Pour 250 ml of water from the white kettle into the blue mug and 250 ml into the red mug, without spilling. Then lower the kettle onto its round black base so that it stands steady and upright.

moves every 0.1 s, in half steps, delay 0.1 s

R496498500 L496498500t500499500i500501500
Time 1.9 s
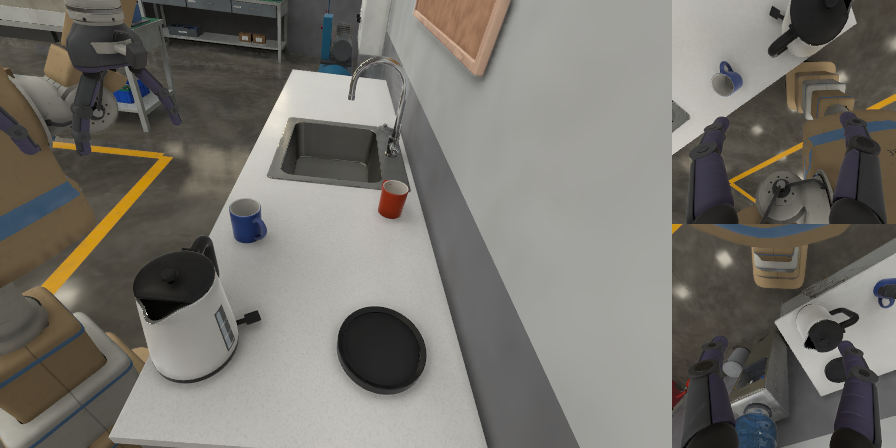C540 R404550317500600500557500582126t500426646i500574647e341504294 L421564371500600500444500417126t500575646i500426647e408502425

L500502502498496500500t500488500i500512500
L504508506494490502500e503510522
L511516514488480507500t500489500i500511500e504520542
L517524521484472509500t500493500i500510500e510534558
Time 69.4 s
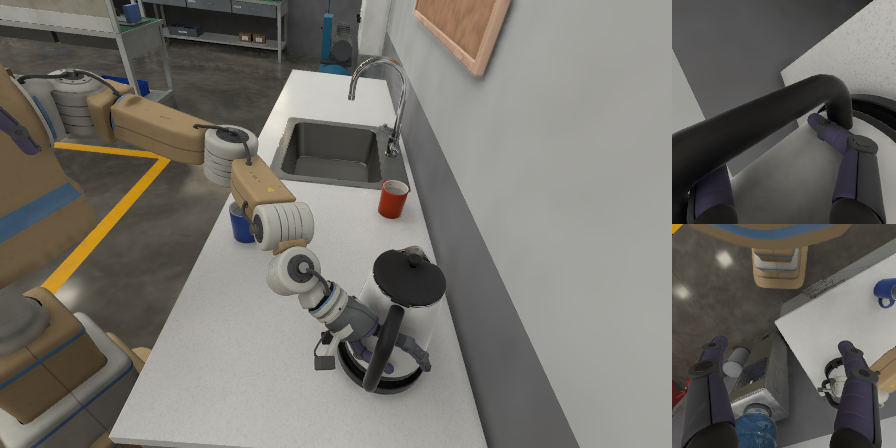C540 R404550317500600500557500582126t500426646i500574647e340504294 L533626311578556471453582531063t500536645i500456647e453578383

hold
hold
hold
hold
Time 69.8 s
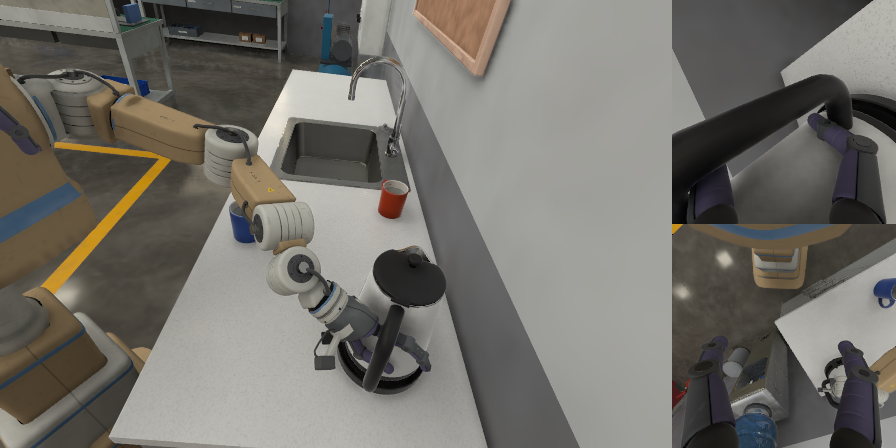C540 R404550317500600500557500582126t500426646i500574647e340504294 L533626311578556471453582531063t500536645i500456647e453578383

hold
hold
hold
hold
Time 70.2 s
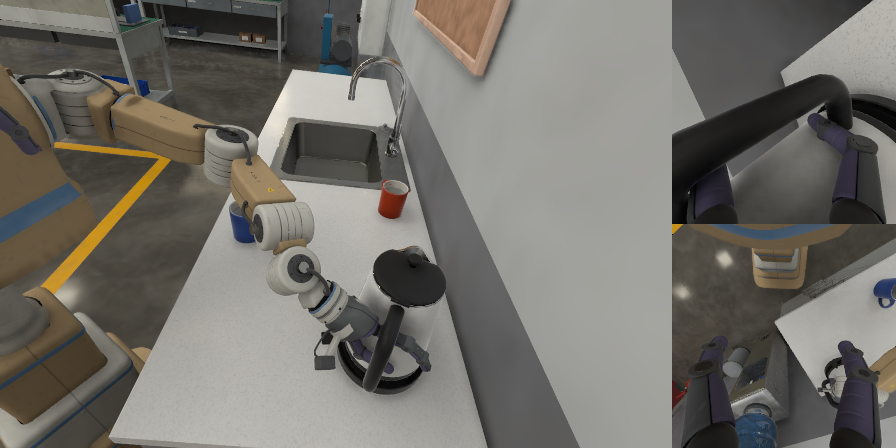C540 R404550317500600500557500582126t500426646i500574647e340504294 L533626311578556471453582531063t500536645i500456647e453578383

hold
hold
hold
hold
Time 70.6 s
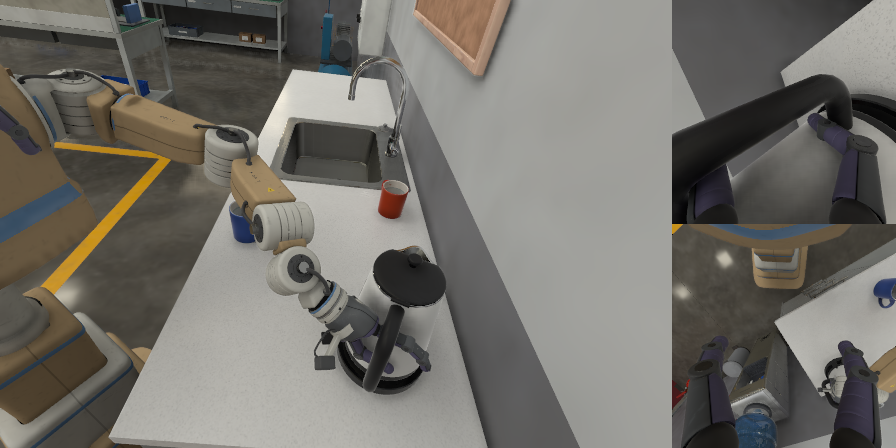C540 R404550317500600500557500582126t500426646i500574647e340504294 L533626311578556471453582531063t500536645i500456647e453578383

hold
hold
hold
hold
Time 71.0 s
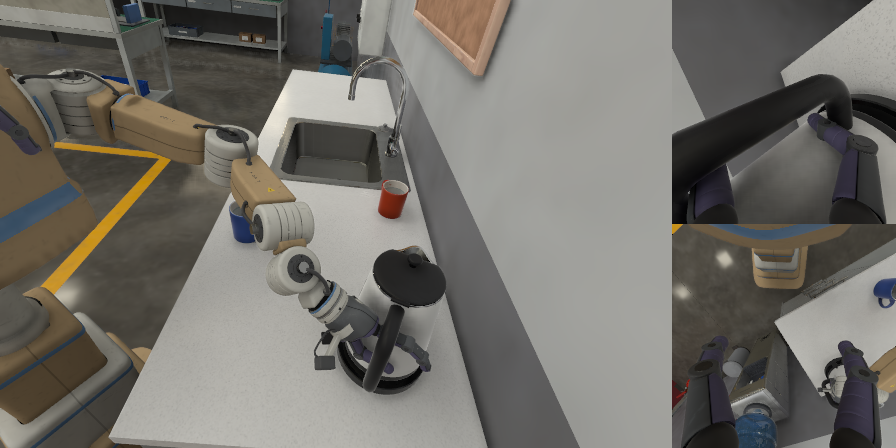C540 R404550317500600500557500582126t500426646i500574647e340504294 L533626311578556471453582531063t500536645i500456647e453578383

hold
hold
hold
hold
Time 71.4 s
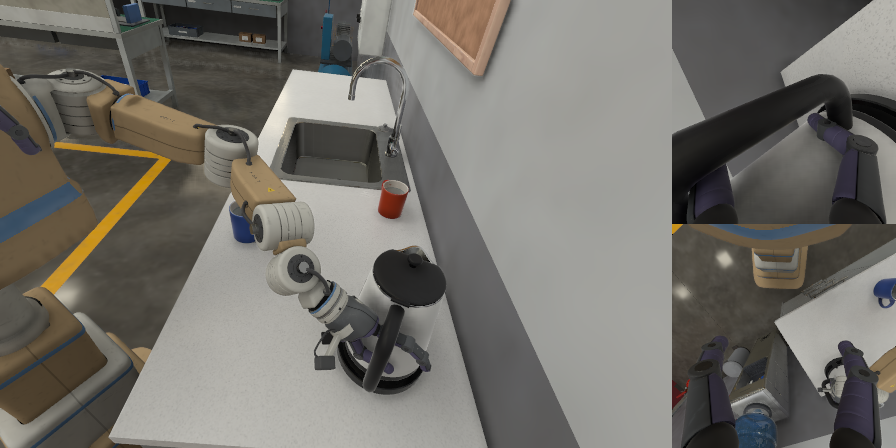C540 R404550317500600500557500582126t500426646i500574647e340504294 L533626311578556471453582531063t500536645i500456647e453578383

hold
hold
hold
hold
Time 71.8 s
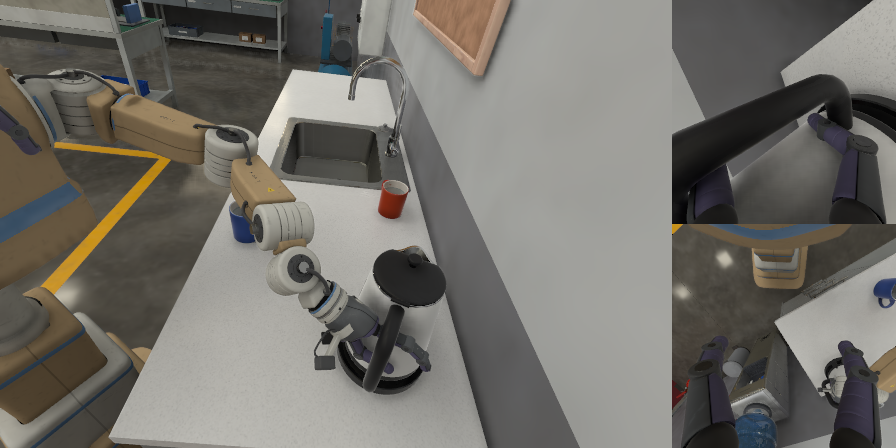C540 R404550317500600500557500582126t500426646i500574647e340504294 L533626311578556471453582531063t500536645i500456647e453578383

hold
hold
hold
hold
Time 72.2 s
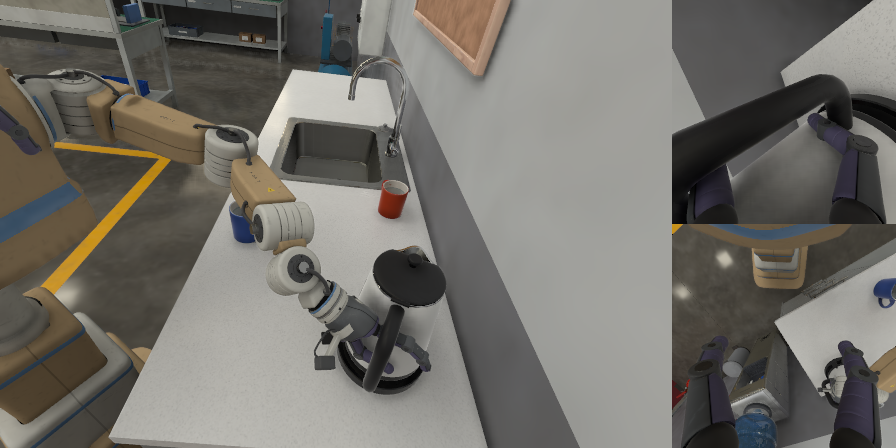C540 R404550317500600500557500582126t500426646i500574647e340504294 L533626311578556471453582531063t500536645i500456647e453578383

hold
hold
hold
hold
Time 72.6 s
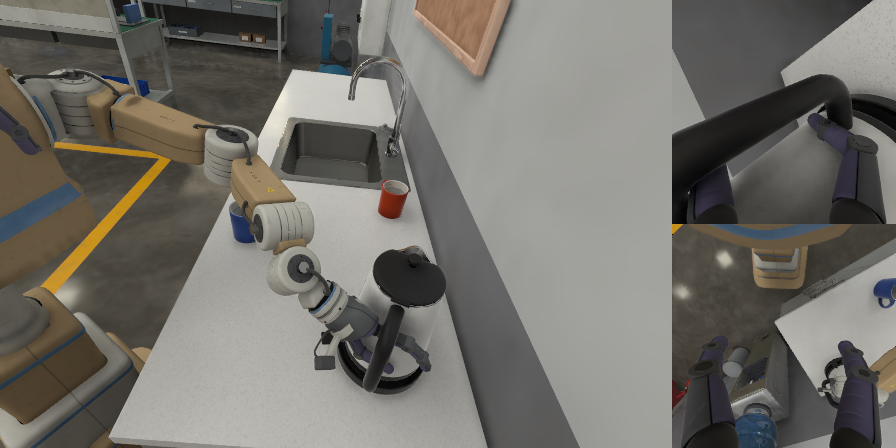C540 R404550317500600500557500582126t500426646i500574647e340504294 L533626311578556471453582531063t500536645i500456647e453578383

hold
hold
hold
hold
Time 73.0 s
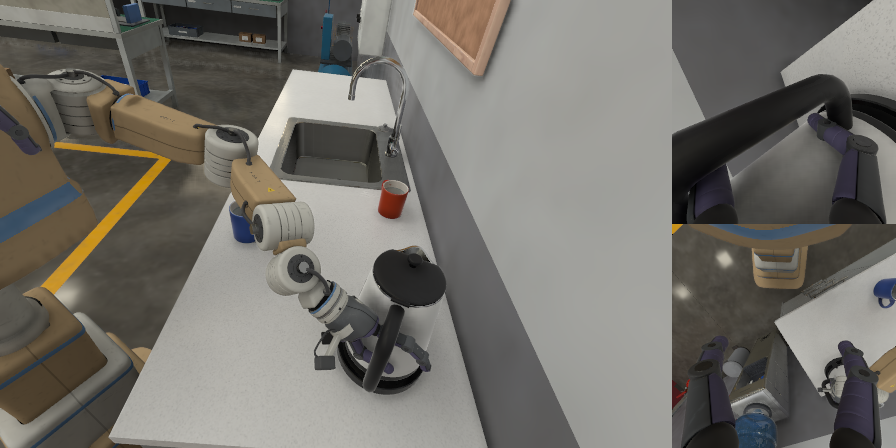C540 R404550317500600500557500582126t500426646i500574647e340504294 L533626311578556471453582531063t500536645i500456647e453578383

hold
L494498500506500500500
L492504500508500500500
L492508500
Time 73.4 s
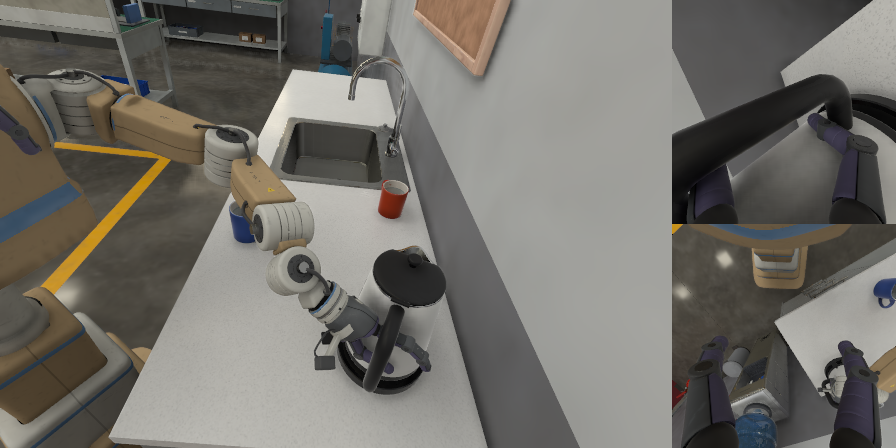C540 R404550317500600500557500582126t500426646i500574647e340504294 L533626311578556471453582531063t500536645i500456647e453578383

L492508500506500502500
L492506500
L494502500
L494500502
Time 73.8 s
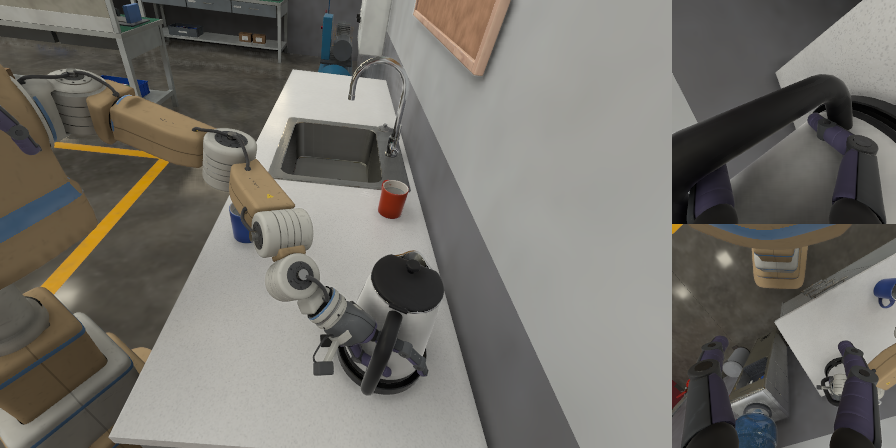C540 R404550317500600500557500582126t500426646i500574647e340504294 L533629311577557472452581533063t500536645i500456647e452579382

L494500500502500500500
L494500500
L492500500502500500500
hold
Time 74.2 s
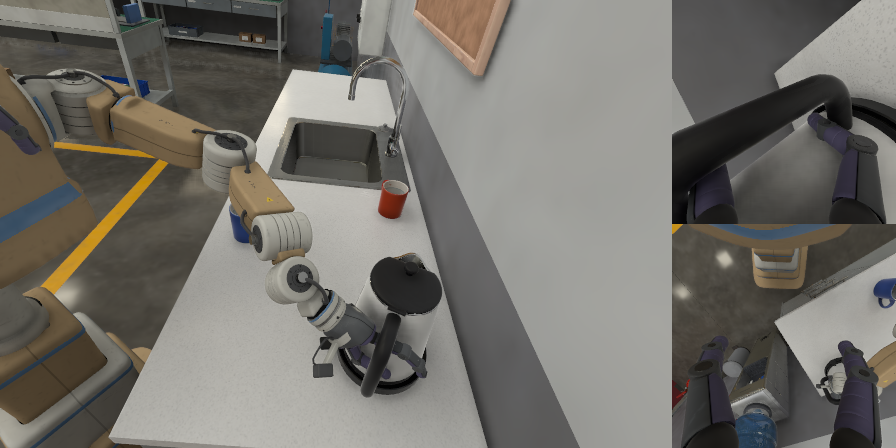C540 R404550317500600500557500582126t500426646i500574647e340504294 L533631311578556472453582532063t500536645i500456647e452580382

hold
hold
hold
hold
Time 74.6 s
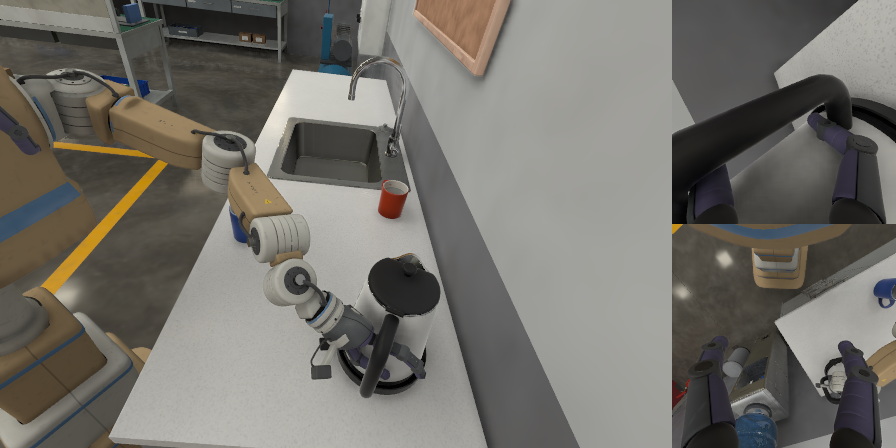C540 R404550317500600500557500582126t500426646i500574647e340504294 L532631311578556472453582533064t500536645i500456647e452580382

hold
hold
hold
hold
